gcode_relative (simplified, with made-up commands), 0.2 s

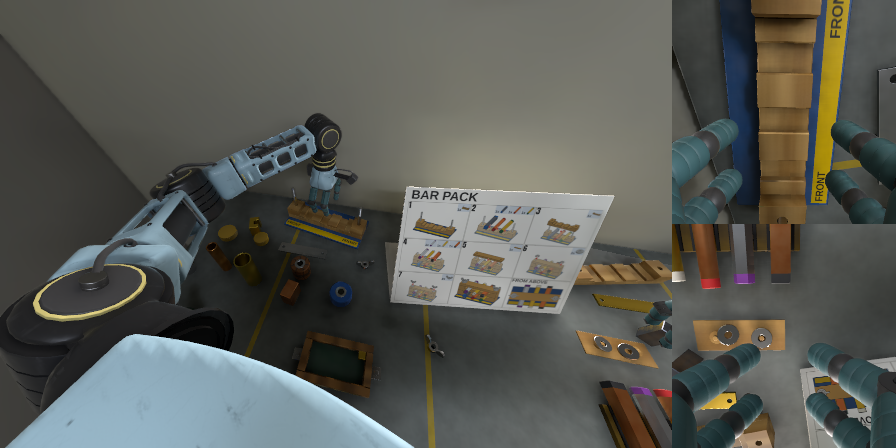R 483 -410 180, 0 0 -100, -29 96 0, 29, tips 19 -22 131, 19 23 131, -19 23 131, -19 -22 131. L 534 301 103, 0 0 -100, -99 -12 0, 57, tips 19 37 131, 19 -36 131, -19 -36 131, -19 36 131. Base. Head 29 50. Camera 122 37 579, 56 31 -76, 48 -88 0

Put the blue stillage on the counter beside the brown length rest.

T1 G91 G1 X0.0 Y0.0 Z0.0 A0.0 B0.0 C0.0 S28.3
T2 G91 G1 X0.3 Y-0.2 Z-28.5 A-0.2 B0.0 C0.0 S57.0
